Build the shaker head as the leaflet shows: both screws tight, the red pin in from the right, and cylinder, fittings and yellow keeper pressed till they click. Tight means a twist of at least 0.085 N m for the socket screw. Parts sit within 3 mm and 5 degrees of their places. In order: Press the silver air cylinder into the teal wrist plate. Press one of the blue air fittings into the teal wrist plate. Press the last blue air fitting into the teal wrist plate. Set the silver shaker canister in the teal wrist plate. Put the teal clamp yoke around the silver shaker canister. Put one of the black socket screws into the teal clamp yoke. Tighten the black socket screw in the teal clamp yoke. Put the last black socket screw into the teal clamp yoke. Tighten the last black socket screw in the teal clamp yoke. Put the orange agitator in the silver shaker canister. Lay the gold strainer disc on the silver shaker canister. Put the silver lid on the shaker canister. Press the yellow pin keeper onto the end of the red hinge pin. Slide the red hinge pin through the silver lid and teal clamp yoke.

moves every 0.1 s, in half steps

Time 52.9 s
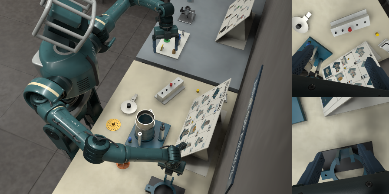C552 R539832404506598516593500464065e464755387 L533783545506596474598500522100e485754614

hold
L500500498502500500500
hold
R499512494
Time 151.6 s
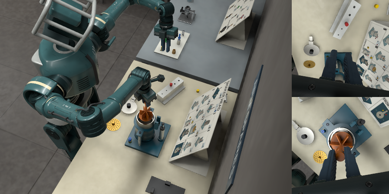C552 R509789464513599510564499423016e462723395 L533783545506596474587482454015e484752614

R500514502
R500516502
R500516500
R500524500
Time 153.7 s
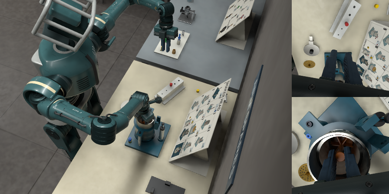C552 R509827464514599510564499423016e470740398 L533783545506596474587482454015e484752614

R498512502
R500512500
hold
hold
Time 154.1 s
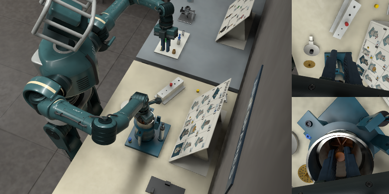C552 R509829464513599510564500423016e471741398 L533783545506596474587482454015e484752614

L502500500
hold
R500506500500500500515
R500506500500500500514
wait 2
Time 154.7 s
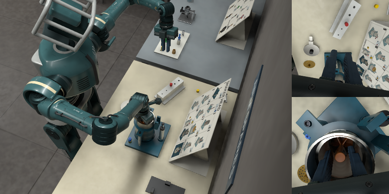C552 R509830464513599510564500423030e471741398 L534783545506596474587482454015e484752614

R500492500
R500466500
R500438500
R500424500
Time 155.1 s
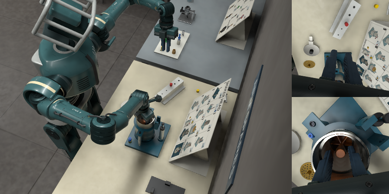C552 R509823464514599510564499423030e469738397 L534783545506596474587482454015e484752614

R500426500
R500442500
R500460500
R500480500e496486502
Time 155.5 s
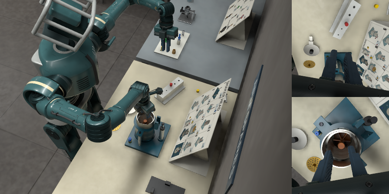C552 R509810464513599510564499423030e466732396 L534783545506596474587482454015e484752614

R500492500e498488504
hold
hold
hold
B499503500
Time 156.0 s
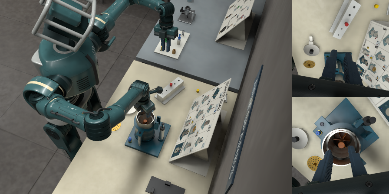C552 R509809464513599510564499423030e466730396 L534783545506596474587482454015e484752614

B497509500
B496515500
B495521500
B494526500
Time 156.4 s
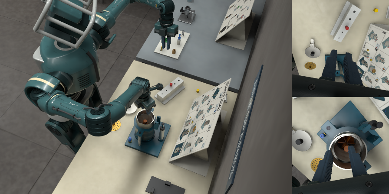C552 R509809470513599510564499423030e467730402 L534783551506596475587482454015e485752620

B492530501
B491533501
B491535500
B491536500
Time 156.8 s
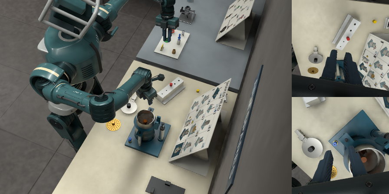C552 R511809485513599510564499423030e469730416 L536783565506596474587482454015e487752635

B491535500
B491533501
B492531501
B493528500
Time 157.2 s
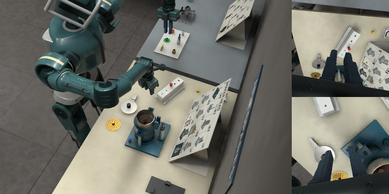C552 R513809500513599510564499423030e471730431 L538783580506596474587482455015e488752650

B494523500
B496518500
B497512500
hold
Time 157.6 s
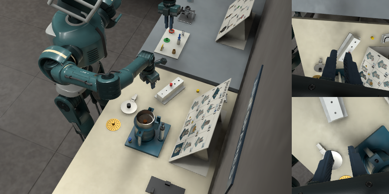C552 R515809508513599510564499423030e472730440 L539783589506596474587482455015e490752658

hold
hold
hold
hold
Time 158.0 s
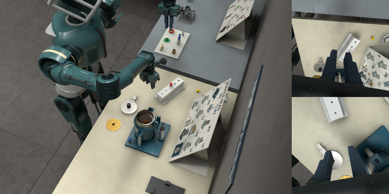C552 R515809508513599510564499423030e472730440 L539783588506596474587482455015e490752658

hold
hold
R470524483496498504507
R442546465491494507500
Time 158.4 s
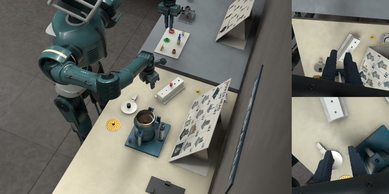C552 R514809508513599510564499423030e472731439 L539783589506596474587482455015e490752658

R431556456491494509500
R431554456491494511500
R428554458491494511500
R428554458489494511500
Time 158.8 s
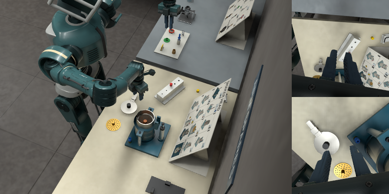C552 R497823497505600503568499427037e468734433 L539783589506596474587482455015e490752658

R430554458489494511500e492514485
R430554458491492511500e492516485
R430554458491492511500e493520487
R430554458491494511500e487540474
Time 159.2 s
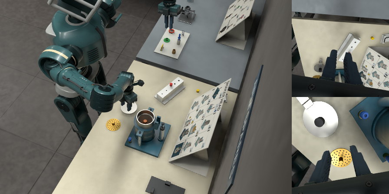C552 R484833489498600496572499430037e466738430 L539783589506596474587482455015e490752658

R430554458491494511500e476566461
R434550458491494509500e465582456
R459532473e473552471
R485512490498500502500e491520493
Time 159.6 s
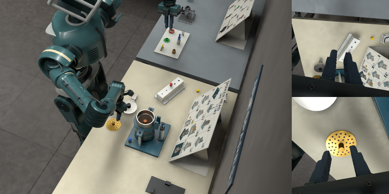C552 R469844480492599490575499433037e461751422 L539783588506596474587482455015e490752658

hold
R502498502500500502500
hold
R500500500
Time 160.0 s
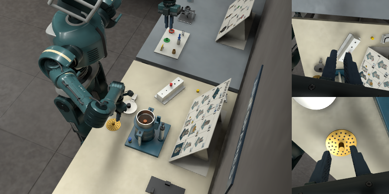C552 R469844480491599490575500433037e461752422 L539783589506596474587482455015e490753658

R500504500
R496522496500500502500
R493542489e494538495 Le500498500
R491548487500502502500e483552488
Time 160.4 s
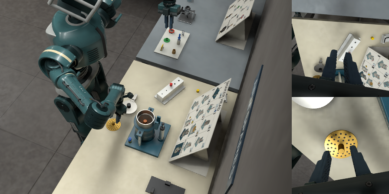C552 R469847480490599489575500433037e460755422 L539783589506596474587482455015e490752658

R489542487e477552487
R491530491e479542490
R495520493e485528494
R498510496e490516497
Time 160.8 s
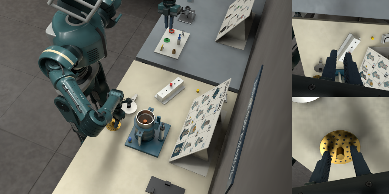C552 R467856477489599490574501433037e456764419 L539783589506596474587482455015e490752658

hold
R500500500
hold
R500500500500500500463
hold
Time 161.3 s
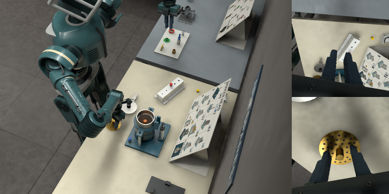C552 R467856477489599490574501433036e456765419 L539783589506596474587482455015e490752658

hold
hold
hold
hold
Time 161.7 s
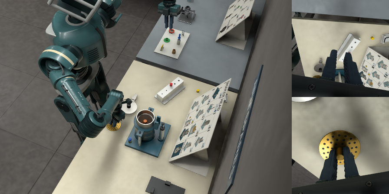C552 R467856477489599490574501433013e456765419 L539783589506596474587482455015e490752658

R500496500
R500480500
R502462496
R514450469500504500500
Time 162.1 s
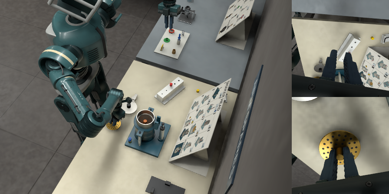C552 R467852477489599490574501433013e455762418 L539783589506596474587482455015e490752658

R529444441500510500500
R533434437500514500500
R534426447500514500500
R533416459500512500500
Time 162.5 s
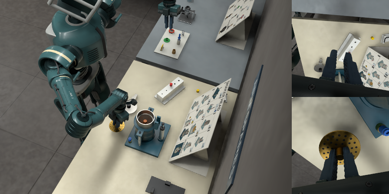C552 R474838465489599491568501427013e443752412 L539783588506596474587482455015e490752658

R532410465498512500500e471450493
R532410469498514500500e478452498
R533410474500514500500e478458498
R534408480500512500500e488462503
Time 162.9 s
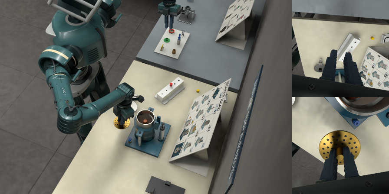C552 R481819458488599492560500420013e437742410 L539783589506596474587482455015e490752658

R538408488500512500500e499462508
R542410499500514500500e513460513
R544410503500514500500
R544412505498512500500
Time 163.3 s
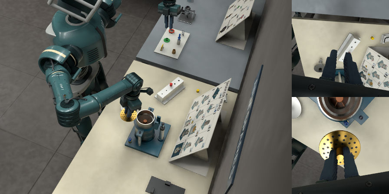C552 R489799457488599493552500415013e439734413 L539783589506596474587482455015e490752658

R544422505500512500500
R543464509500514500500
R541512513500514500500
R538556516498514500500
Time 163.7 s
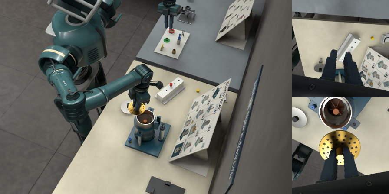C552 R499791459487599494543500410013e446730417 L539783589506596474587482455015e490752658

R538582518500512498500
R538594518500512498500e546534517
R536588518500512500500e546530521
R523554513500508500500
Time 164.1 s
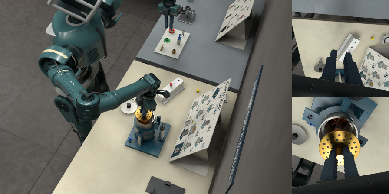C552 R507809463486599495535500406013e456737421 L539783589506596475587482455015e490753658

R508518505
hold
hold
R502506500
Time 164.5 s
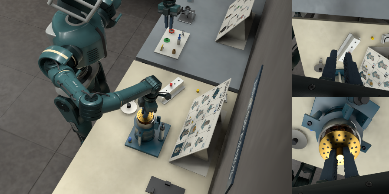C552 R507811464486599495534500406013e457738421 L539783589506596474587482455015e490753658

R504512500
R502514500
R502512500
R500514500
